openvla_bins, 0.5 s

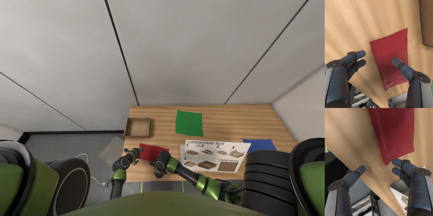R -3 434 793, 9 37 93, 39 -87 31, 60, tips 0 -39 146, 12 38 147, -12 38 147. L -180 369 836, 8 45 89, 51 -79 36, 59, tips 0 39 145, 12 -38 147, -12 -37 146. Base. Camera 971, 0 -56 -83

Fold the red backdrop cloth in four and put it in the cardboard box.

112 126 126 123 151 182 122 128 128 128 128 128 128 128 128 128 148 104 141 114 156 174 121 128 128 128 128 128 128 128 128 128 128 128 128
